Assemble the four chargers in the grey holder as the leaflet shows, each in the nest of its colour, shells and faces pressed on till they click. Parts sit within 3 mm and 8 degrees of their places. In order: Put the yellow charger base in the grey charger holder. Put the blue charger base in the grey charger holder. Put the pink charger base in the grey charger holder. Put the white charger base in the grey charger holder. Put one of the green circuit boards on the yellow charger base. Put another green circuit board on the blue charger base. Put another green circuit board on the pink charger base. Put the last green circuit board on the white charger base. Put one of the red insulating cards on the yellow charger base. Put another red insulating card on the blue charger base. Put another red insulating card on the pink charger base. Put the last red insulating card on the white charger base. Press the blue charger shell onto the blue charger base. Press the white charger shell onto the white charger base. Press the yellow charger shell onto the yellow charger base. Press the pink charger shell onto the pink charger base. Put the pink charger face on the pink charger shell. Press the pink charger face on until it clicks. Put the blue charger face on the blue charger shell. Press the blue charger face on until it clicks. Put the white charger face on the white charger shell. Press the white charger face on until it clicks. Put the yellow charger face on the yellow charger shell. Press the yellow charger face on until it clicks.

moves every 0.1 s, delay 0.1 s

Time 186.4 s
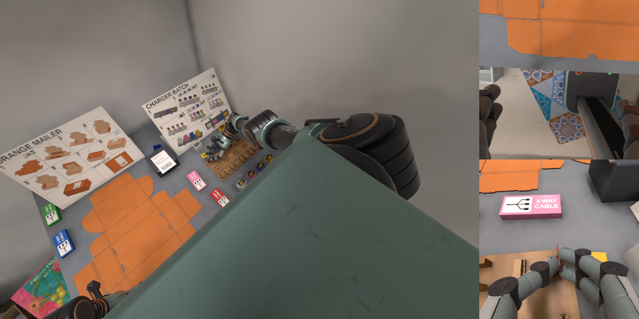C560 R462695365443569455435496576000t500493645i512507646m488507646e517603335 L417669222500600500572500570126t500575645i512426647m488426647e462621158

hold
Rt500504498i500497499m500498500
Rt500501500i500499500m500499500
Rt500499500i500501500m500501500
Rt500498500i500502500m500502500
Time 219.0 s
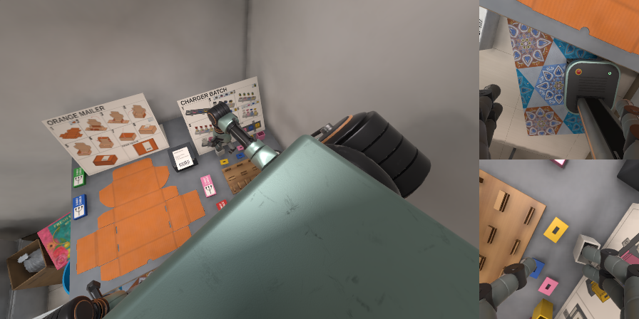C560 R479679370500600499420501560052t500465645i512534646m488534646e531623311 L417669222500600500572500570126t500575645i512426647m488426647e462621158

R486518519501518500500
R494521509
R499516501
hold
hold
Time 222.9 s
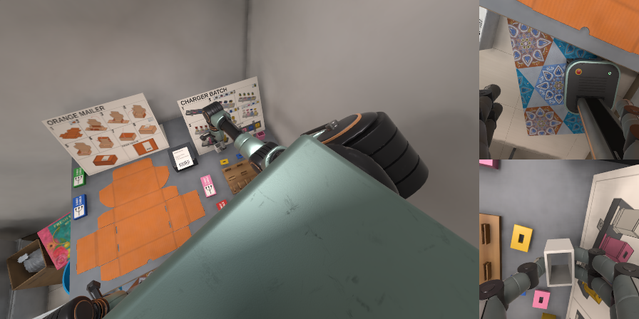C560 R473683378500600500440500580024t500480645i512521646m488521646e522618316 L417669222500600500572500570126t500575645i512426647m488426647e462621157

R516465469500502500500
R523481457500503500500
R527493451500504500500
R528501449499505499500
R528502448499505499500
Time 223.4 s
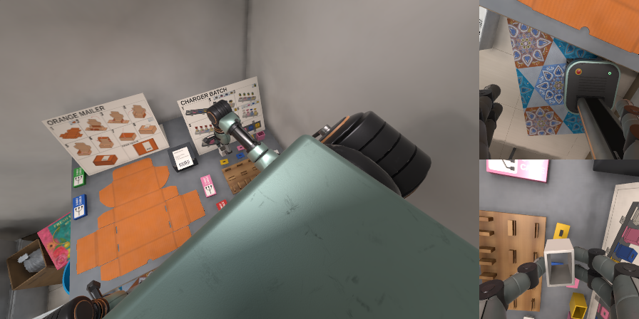C560 R482670360499600501444499583024t500480645i512521646m488521646e535625306 L417669222500600500572500570126t500575645i512426647m488426647e462621158

R527502449499504500500
R528502448499504500500
R528501449499504500500
R527501450500504500500t500521491i500481493m500481493
R528501449500504500500
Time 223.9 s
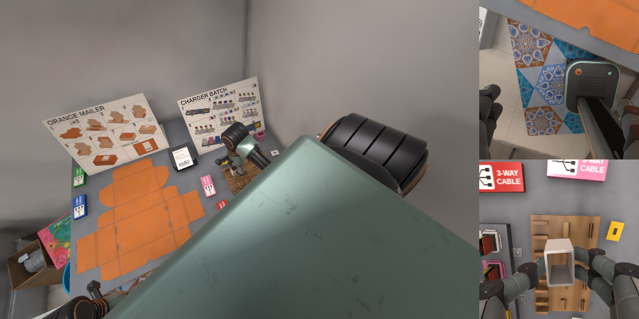C560 R497671334500600501450499587024t500480645i512521646m488521646e553629285 L417669222500600500572500570126t500575645i512426647m488426647e462621158

R527501450499504500500
R527502449499505499500
R525504453500504499500
R519511465500503500500
R511518479
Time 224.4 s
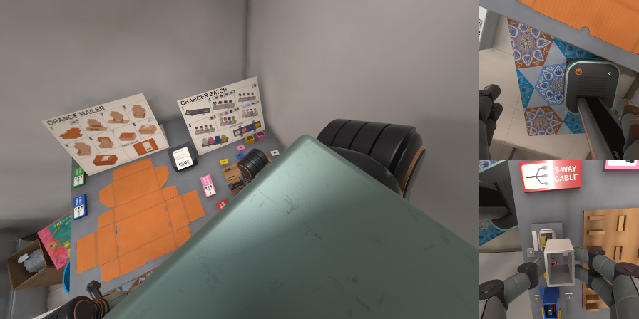C560 R510671310500600501457499590024t500480645i512521646m488521646e566623257 L417669222500600500572500570126t500575645i512426647m488426647e462621158

R505515491
hold
hold
hold
R501505499501500500500
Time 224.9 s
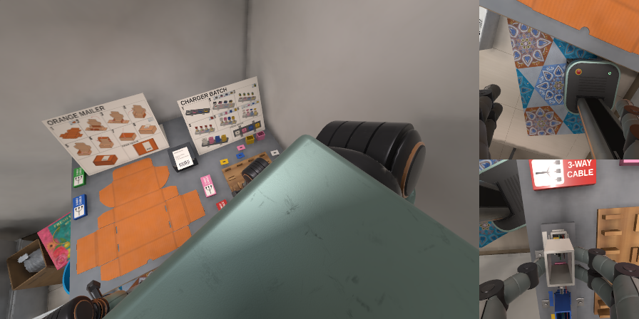C560 R512676307499600500458499591024t500480645i512521646m488521646e568619250 L417669222500600500572500570126t500575645i512426647m488426647e462621158

R502510499502500501500
R502514499
R501516500501500501500
R500518500
R500518499
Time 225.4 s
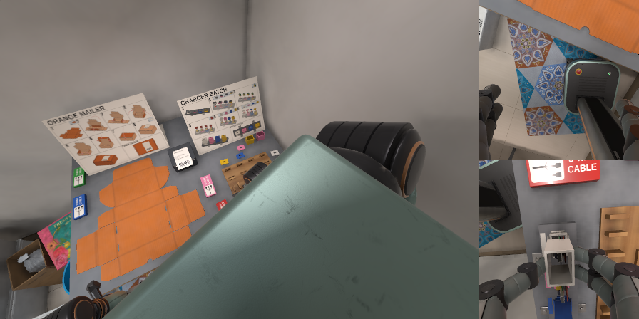C560 R513682307498600502458497591024t500480645i512521646m488521646e569618249 L417669222500600500572500570126t500575645i512426647m488426647e462621158

R500515499
R500512499
R500509500
R500508500
R500508500
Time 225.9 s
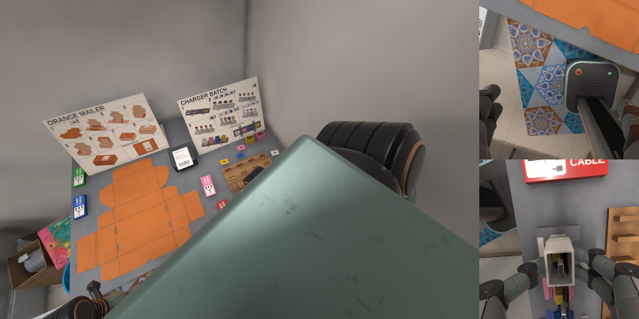C560 R513688307498600502458497591024t500480645i512521646m488521646e569619250 L417669222500600500572500570126t500575645i512426647m488426647e462621158

R500508499
R500509499
R500511499
Rt500524489i500481493m500480493
Rt500525489i500480493
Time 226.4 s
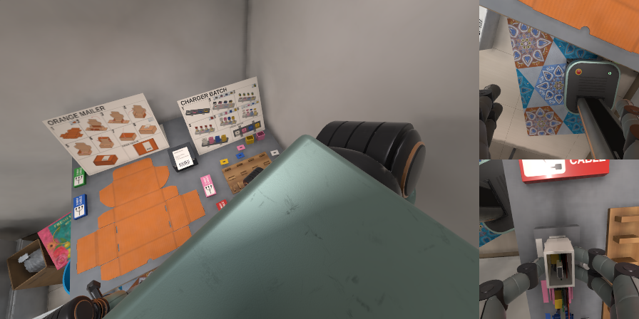C560 R512689307498600503458497591023t500480644i512521646m488521646e568619250 L417670222500600500572500570126t500575645i512426647m488426647e462621158

Rt500526488i500479492m500478492
Rt500527488i500478492
Rt500521491i500483494m500483494
R501506499t500507498i500494499m500494499
R501503499t500499500i500501500m500501500
R500503499t500498500i500502500m500502500
Rt500497500i500503500m500503500
R500502499t500496500i500504500m500503500
R501498499t500492501i500507500m500507500
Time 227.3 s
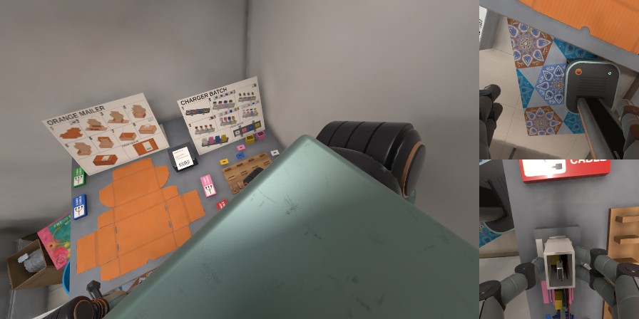C560 R513690307498600502458497591029t500477644i512523646m488523646e569619250 L417669222500600500572500570126t500575645i512426647m488426647e462621158

R500487499
R500477501
R499474506
R497479515t500499500
R492488531500501500500t500499500
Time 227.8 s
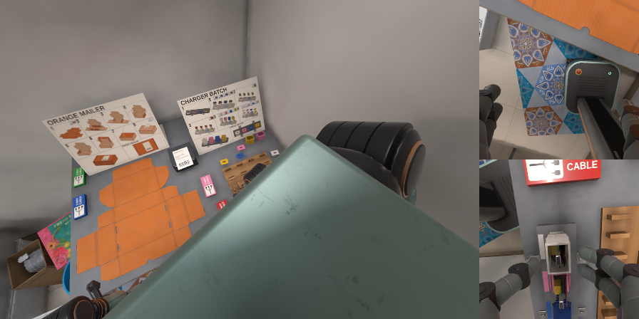C560 R513682308498600502458497591043t500470645i512530646m488530646e570619251 L417669222500600500572500570126t500575645i512426647m488426647e462621158

R489496544
R487500552499502500500
R488501553499502500500
R489500554500502500500
R491500553500502499500
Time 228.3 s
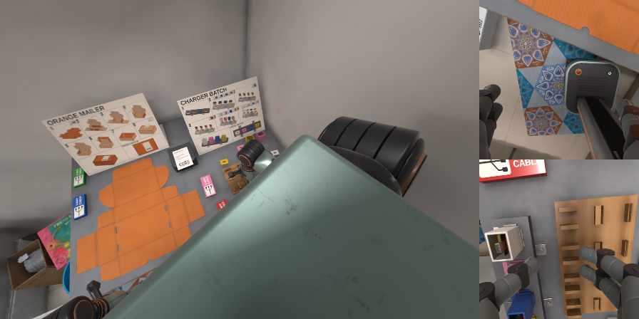C560 R507679329498600502460498592044t500469645i512530646m488530646e570624278 L417669222500600500572500570126t500575645i512426647m488426647e462621157

R494500552500502499500
R497500554500502500500
R502500555500502500500
R505501554500502500500
R509500553500502500500
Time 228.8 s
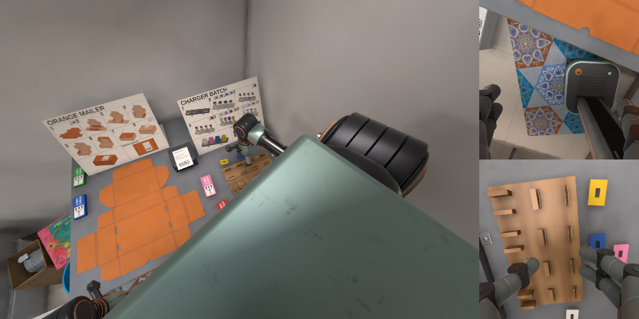C560 R505678357500600501463499593044t500469645i512530646m488530646e563622303 L417669222500600500572500570126t500575645i512426647m488426647e462621158

R512500552500502500500
R515500552500502500500
R515501551501502500500
R515504550501502500500
R514510543
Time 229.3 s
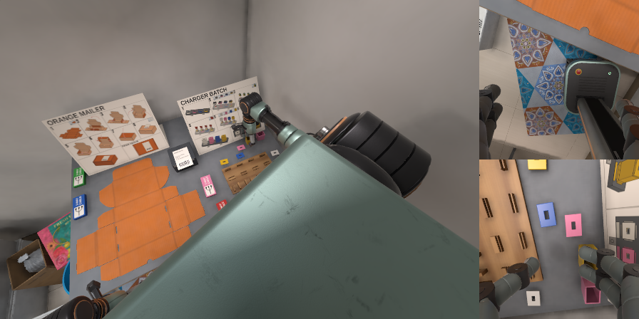C560 R511679385500600500467500594044t500469645i512530646m488530646e557615321 L417669222500600500572500570126t500575645i512426647m488426647e462621157

R510518529
R504522513
R501517502
hold
hold
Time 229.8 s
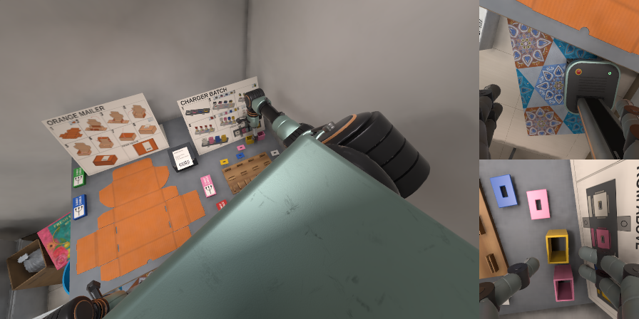C560 R515686398500600499468500595044t500469645i512530646m488530646e549612329 L417669222500600500572500570126t500575645i512426647m488426647e462621157

hold
R497510498500501500500
R495519497
R496523497500501500500
R499520498
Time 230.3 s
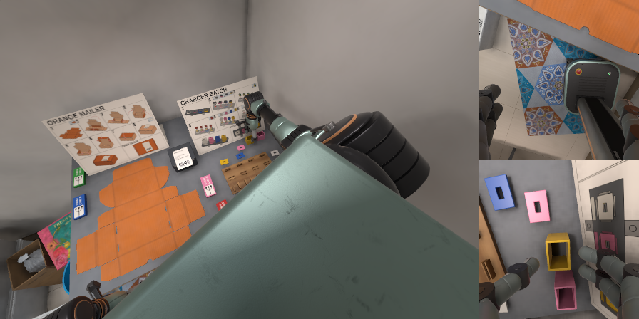C560 R514690398500600500468500595044t500469645i512530646m488530646e546612328 L417669222500600500572500570126t500575645i512426647m488426647e462621157

R500513498
hold
hold
hold
Rt500504500i500496500m500496500
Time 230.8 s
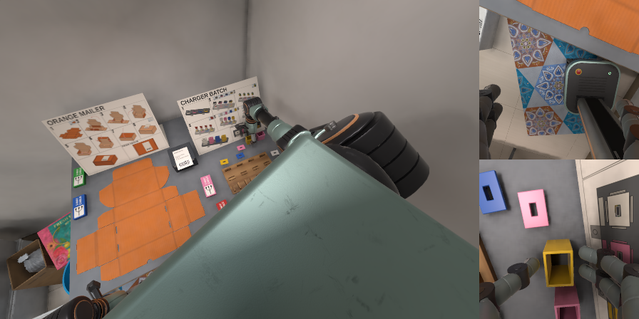C560 R513696398500600500469500595044t500469645i512530646m488530646e543612328 L417669222500600500572500570126t500575645i512426647m488426647e462621157

Rt500511500i500489500m500489500
Rt500511500i500489500m500489500
Rt500504500i500497500m500497500
Rt500513495i500491497m500490497
Rt500523489i500482493m500482493
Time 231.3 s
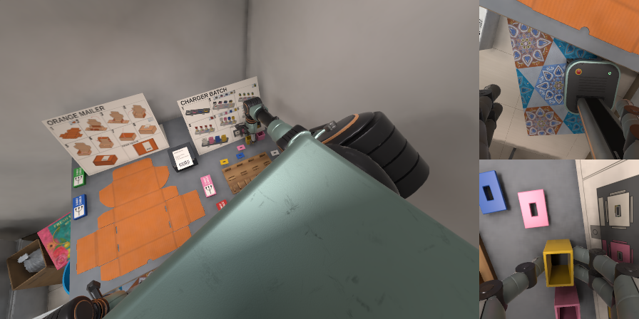C560 R513696398500600500469500595028t500477645i512522646m488522647e543612328 L417669222500600500572500570126t500575645i512426647m488426647e462621157

Rt500529486i500477491m500477491
Rt500528486i500477491m500477491
R500498499t500528486i500476490m500476490
R500488500
R500476499
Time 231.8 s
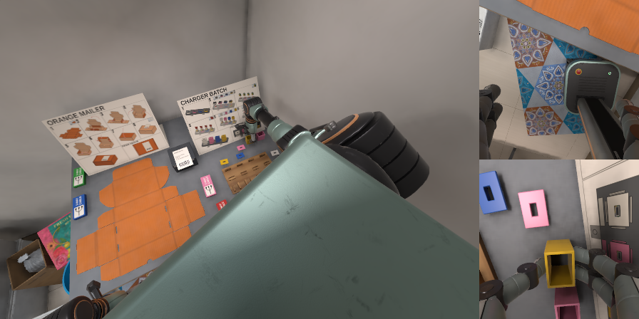C560 R513695398500600500469500595023t500480644i512521646m488521646e544613328 L417669222500600500572500570126t500575645i512426647m488426647e462621157

R500462499
R500454496
R496455485500498500500
R491462472500496500500
R487477460500493500500
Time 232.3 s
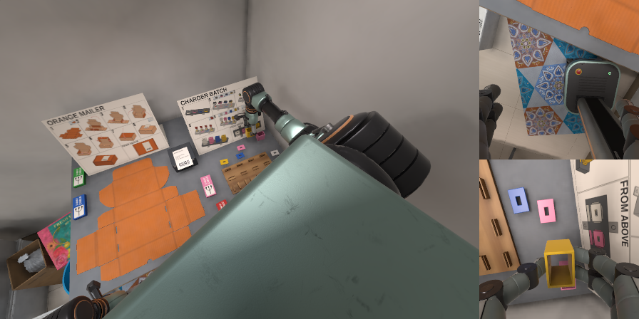C560 R512675394500600501467499594023t500480644i512521646m488521646e553612327 L417669222500600500572500570126t500575645i512426647m488426647e462621157

R484491453499490500500
R482499448499489500500
R483501447499489500500
R487501447499489500500
R490501446499489500500
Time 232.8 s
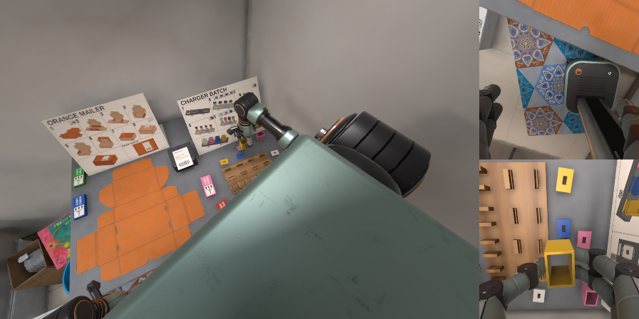C560 R504671370500600501451499587023t500480644i512521646m488521646e561618316 L417669222500600500572500570126t500575645i512426647m488426647e462621158

R493501446500489500500
R497501445500489500500
R501501445500489500500
R505501445499489500500
R509501446499490500500
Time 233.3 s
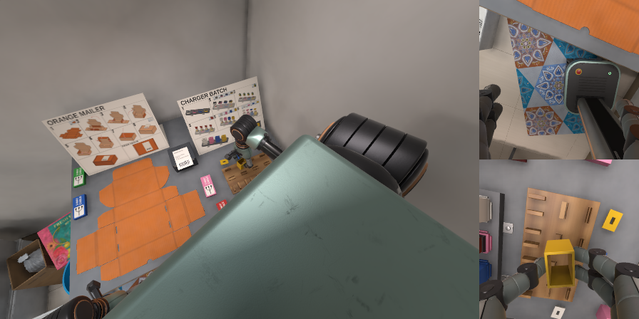C560 R503671342500600501435499576023t500480644i512521646m488521646e564624296 L417669222500600500572500570126t500575645i512426647m488426647e462621158

R511501447500490499500
R512501448500489499500
R511502451500490500500
R509508462500493500500
R506513474499496500500
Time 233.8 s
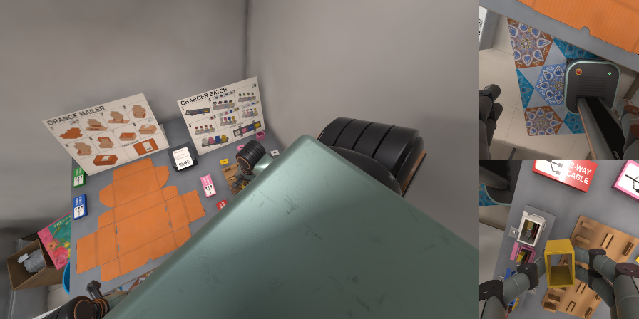C560 R509672315500600501422499563023t500480644i512521646m488521646e567623263 L417669222500600500572500570126t500575645i512426647m488426647e462621158

R503510488
R501505496
hold
hold
B501499499
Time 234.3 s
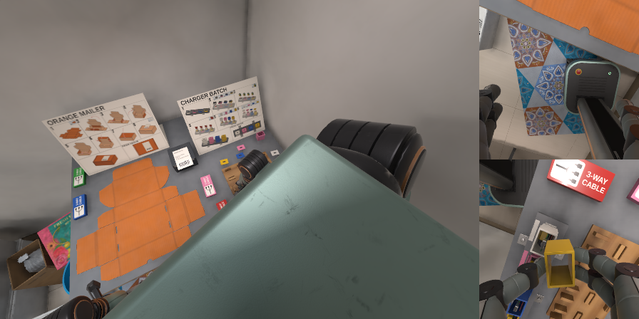C560 R509674312500600500421500561023t500480644i512521646m488521646e567623258 L417669222500600500572500570126t500575645i512426647m488426647e462621158

B505491494
B512478483
B519464473
R502502503500500500500 B522458468
B520460470
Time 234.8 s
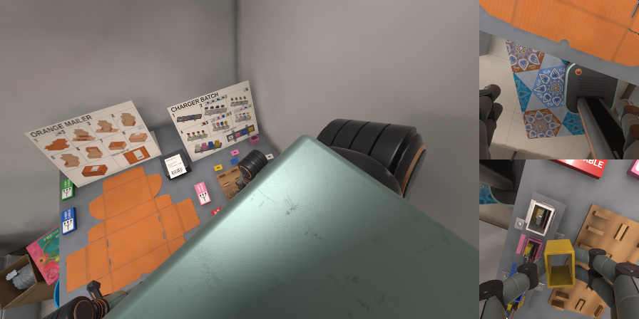C560 R510674312500600500421500561023t500480644i512521646m488521646e566623257 L417670222500600500572500570126t500575645i512426647m488426647e463620155

B514473479
B506488489
B501498487
B501500473
B503497456
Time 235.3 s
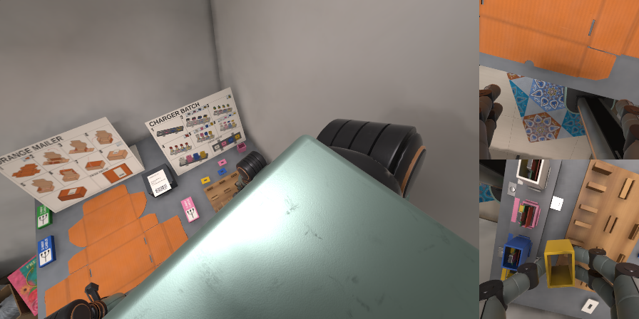C560 R508673311500600501421500562023t500480644i512521646m488521646e562623255 L415670221500600500572500570126t500575645i512426647m488426647e458619155

B505494442
B506492433
B507492430
B506493432
B505495440
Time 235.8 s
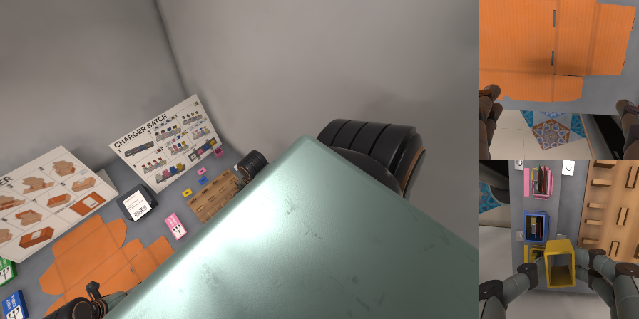C560 R509674311500600500421500561023t500480644i512521646m488521646e565622255 L416669221500600499572500570126t500575645i512426647m488426647e462620152

B503496452
B502496468
B501497486
hold
hold
